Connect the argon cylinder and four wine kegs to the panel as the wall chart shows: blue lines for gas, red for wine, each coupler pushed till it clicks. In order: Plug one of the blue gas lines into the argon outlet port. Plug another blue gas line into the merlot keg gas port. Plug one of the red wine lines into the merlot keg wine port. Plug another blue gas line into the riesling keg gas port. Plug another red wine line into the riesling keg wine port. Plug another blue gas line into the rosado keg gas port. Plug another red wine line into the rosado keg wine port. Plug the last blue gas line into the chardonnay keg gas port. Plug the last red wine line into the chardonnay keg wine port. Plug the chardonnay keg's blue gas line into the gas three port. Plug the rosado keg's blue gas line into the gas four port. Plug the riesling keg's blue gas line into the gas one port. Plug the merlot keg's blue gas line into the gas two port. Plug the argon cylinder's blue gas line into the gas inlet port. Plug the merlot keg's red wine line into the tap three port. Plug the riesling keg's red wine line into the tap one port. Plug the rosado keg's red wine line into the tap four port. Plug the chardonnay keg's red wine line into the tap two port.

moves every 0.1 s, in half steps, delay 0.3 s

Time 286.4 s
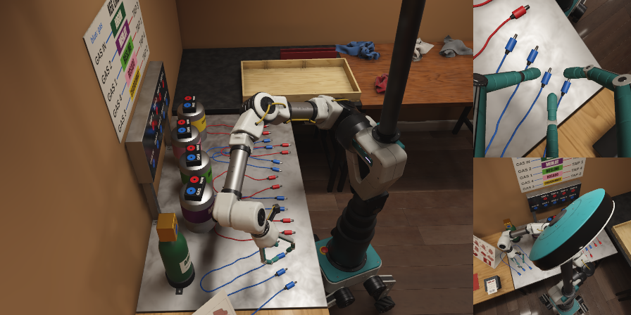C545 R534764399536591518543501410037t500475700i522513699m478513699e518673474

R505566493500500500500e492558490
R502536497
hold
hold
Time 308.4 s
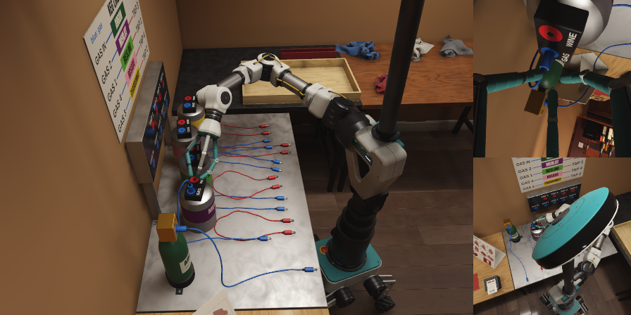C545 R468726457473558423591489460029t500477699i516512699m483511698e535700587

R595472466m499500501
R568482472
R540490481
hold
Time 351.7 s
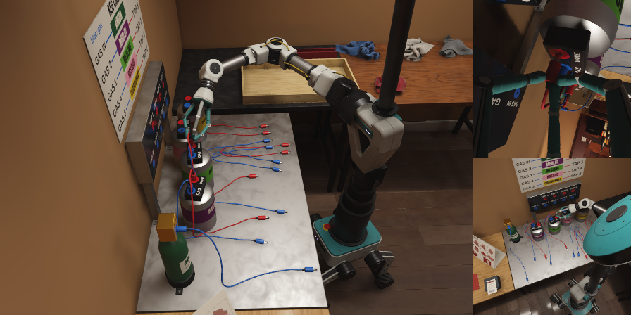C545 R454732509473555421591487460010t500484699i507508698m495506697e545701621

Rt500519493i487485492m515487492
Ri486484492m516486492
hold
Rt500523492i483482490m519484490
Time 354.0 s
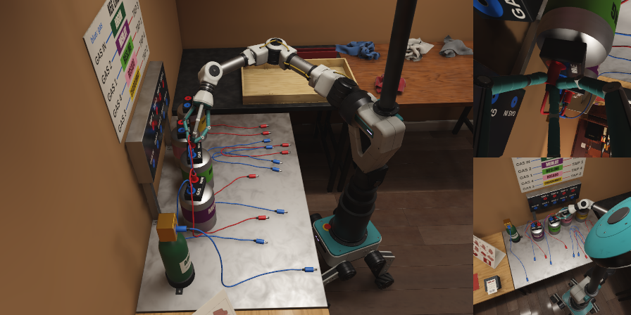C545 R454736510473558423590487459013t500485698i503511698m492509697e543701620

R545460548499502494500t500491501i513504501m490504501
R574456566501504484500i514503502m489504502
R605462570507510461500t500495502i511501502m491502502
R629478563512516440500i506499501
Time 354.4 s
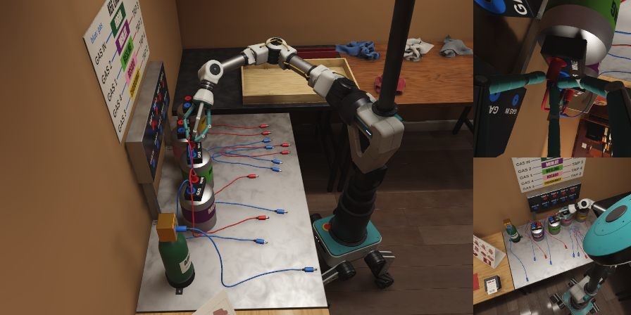C545 R455733512473558423590487458017t500482697i506511697m490509697e546701623

R642500545518524422500m498500501e537494523
R648518530522530416500
R649534516529534413500
R648550508533538414500m499500500
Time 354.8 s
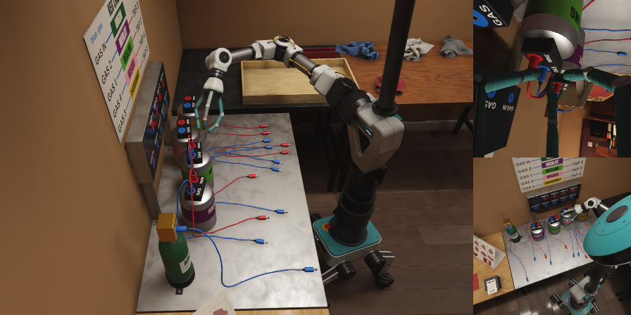C545 R471729522481565427583470452036t500475699i521513699m480512699e555701629

R642564499538540417500
R637574493542542419500
R631584487545542424500
R625594485550544428500
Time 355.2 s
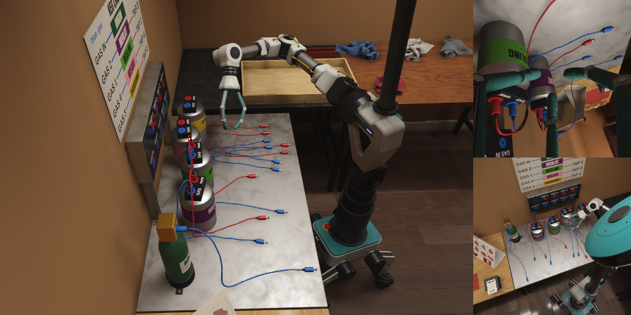C545 R496735526503579439551446433037t500475699i521513699m478513700e557700630

R616606483555546431500
R605614483559546436500
R590626482563546441500
R576634482563544449500e429488438
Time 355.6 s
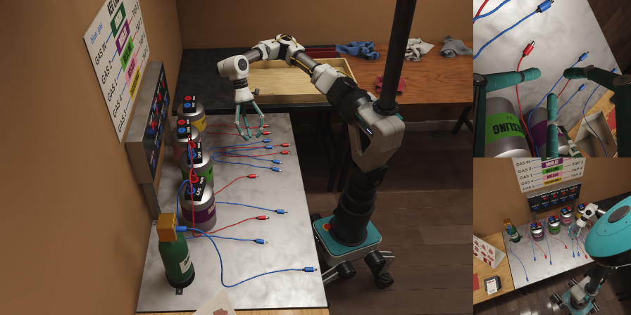C545 R516748525522586453515450415037t500475699i521513699m478513700e554700628

R559632485551534462500
R541620490536524476500
R525594496
R516566499
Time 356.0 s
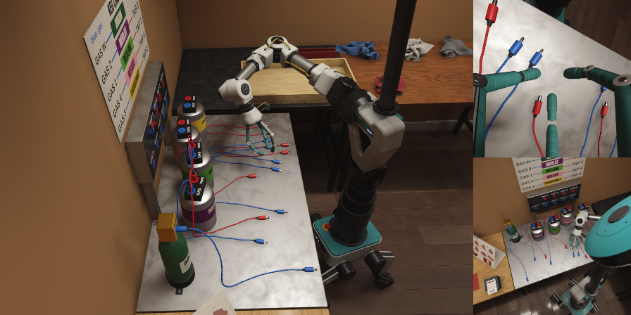C545 R534771524545586476476486404037t500475699i521513699m478513700e541698618

R507538500503502499500
hold
hold
hold
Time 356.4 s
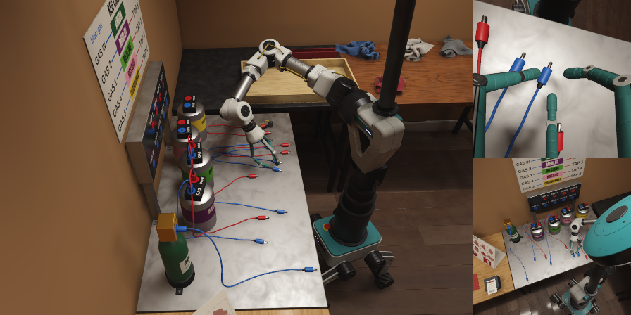C545 R538784523550585483468499405037t500475699i521513699m478513700e538700614

hold
R502506497t500502500i499499500m502499500
R501516496t500504499i495497499m506497498
R501526496t500501500i499499500m502499500
R501532496t500504499i495497499m506497499
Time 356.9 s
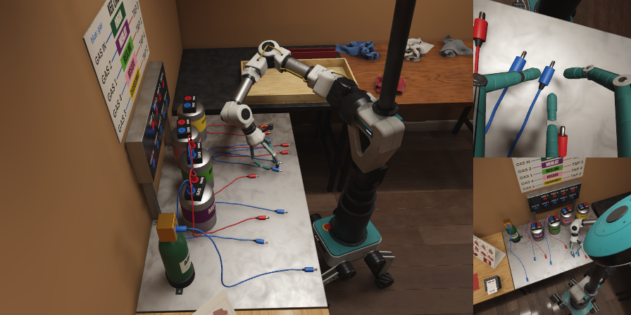C545 R538787523550585483468500405037t500475699i521513699m478513700e537701614

R502532497501498498500t500499501i502501501m498501501
R502526497i502501501
R501516498
R503508500
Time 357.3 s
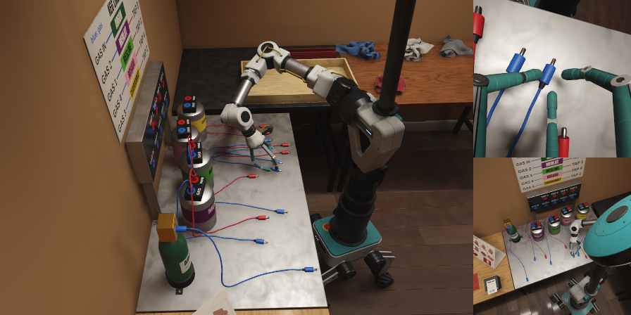C545 R538790523550585483468500405029t500478699i518511699m482510699e536702613

Rm495502502
Rm493502503
Rm491503503
Rm490503504
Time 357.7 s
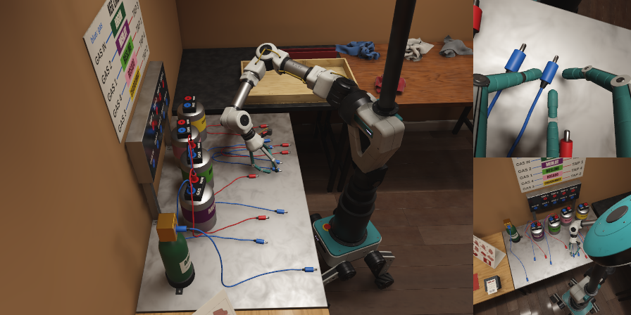C545 R537794523551585483469500405030t500477700i520512700m485510697e535703612

Rt500504500i497498500m495501503
R506506499t500509500i493495500m502497503
R506508499t500506500i491495500m500498502
R506508499t500506500i495497500m501498502
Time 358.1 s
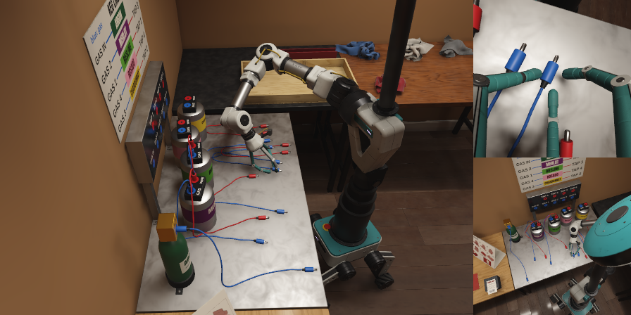C545 R537794523551585483469500405028t500478700i519511700m486510698e535703612

R504508501t500505498i496497498m500498500
R504508501t500513495i488492494m508493497
R504508501t500519492i479486490m515488493
Rt500521492i477484489m517486492
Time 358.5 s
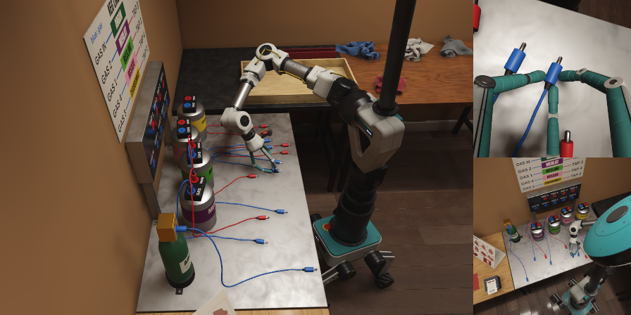C545 R537794523551585483469500405016t500484700i514508700m492507698e535703612

Ri481484491m515486493
Rt500519493i483483491
hold
Ri484482491m514485492
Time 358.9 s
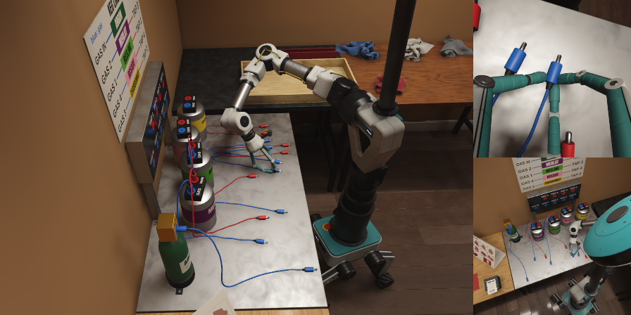C545 R537795523551585483469500405011t500485699i509509698m495507697e535703611

hold
Rm513485493
hold
R504500501i484481491m512484493
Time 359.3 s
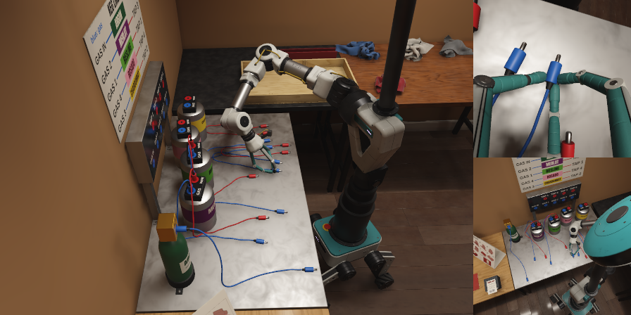C545 R537795523551585483469500405011t500485699i510508698m495507697e535703611

R504486501
R502466501
R495426504499494502500t500518494i488484493m507487495
R484388509500484503500t500515496i492487496m503489498
R470362515502462511500
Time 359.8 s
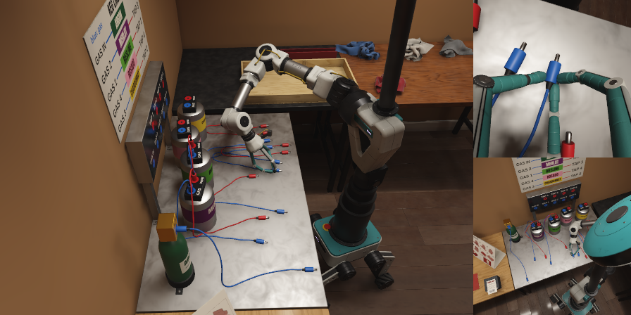C545 R538794523551584484469501405011t500484699i510507698m496506697e535703612

R456352521503440524500t500517495i490487495m504488497
R447356527501422537500t500521493i488485494m507487495
R440364534497414549500t500523491i486484492m510485493e510434492
R431376542489410558500t500522492i485483492e533444518
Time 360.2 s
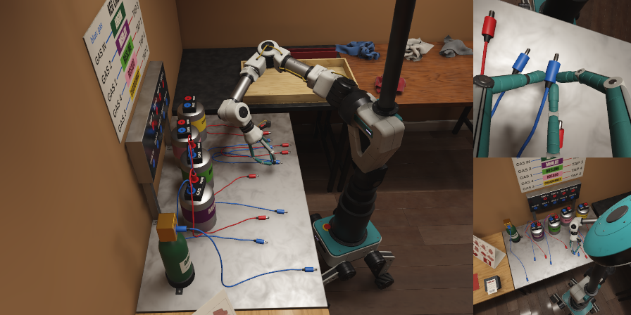C545 R535781525550586487476500403011t500483699i511506698m495505697e536699612

R422384548482408561500
R413394554472408558500t500519494i489485494m506487496
R406402559464408555500t500516495i493487496m502489498
R396412562456408550500
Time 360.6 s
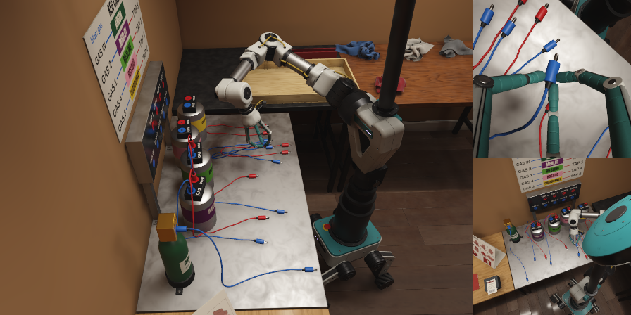C545 R524760531529596504521497402011t500483699i511506698m495505697e537688610

R391418563452412545500i493488496m502489497
R382426561445424540500t500517494
R373432560442440535500t500518494i492487495m504487496
R365442554438462533500t500520493i490485494m506486495
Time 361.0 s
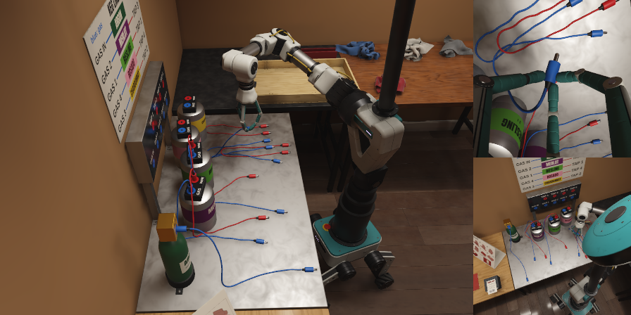C545 R507744539499600492567494426012t500483699i511506699m494505698e548690622

R359448548435484530500t500521493i488483493m508484494
R356458536435498528500t500522492i487482492m509484493
R351466521434506525500e499518502
R350478495440508524500e473508486
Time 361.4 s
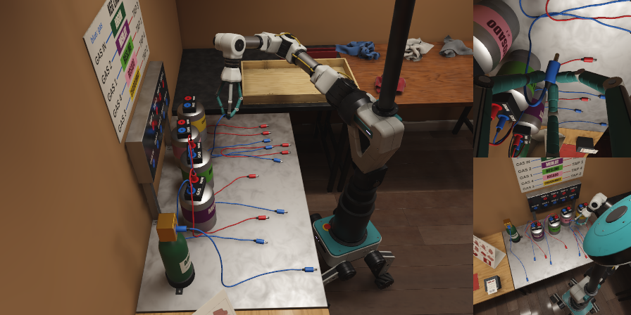C545 R483731547488588454591491459011t500483699i511506699m494505697e558701631

R352490468447508519500e453500470
R373502441463506515500i487483492m507484494
R401510421477506508500
R438510425
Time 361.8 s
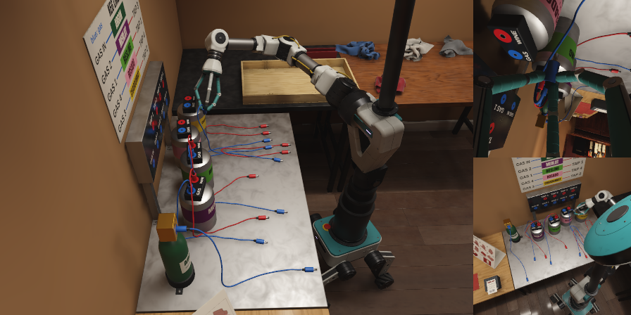C545 R459725548478565427592488462011t500483699i511505699m495504697e555702629

R466508440
R485504463t500517495i493489496m501489498
hold
hold
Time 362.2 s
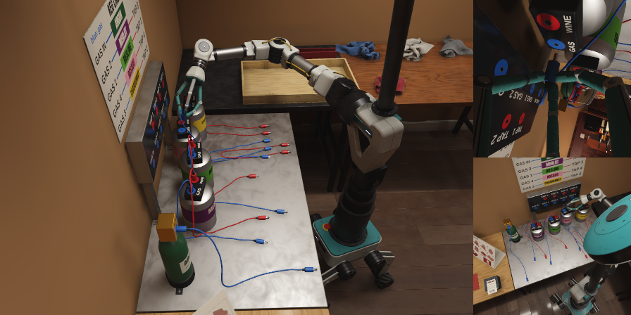C545 R443726538474554420591487462011t500483699i511505699m495504697e547702623

Rt500518494m502489497
hold
hold
R506506499498502499500
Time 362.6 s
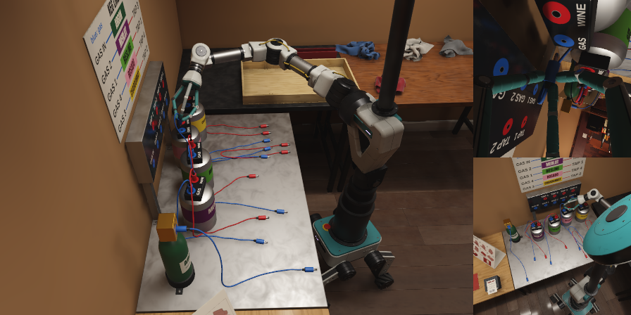C545 R441726534473553420591488461012t500483700i511506699m494505698e545701621

R507514500
R507522500497502498500
R507524500498502496500
R506522499
R504516498
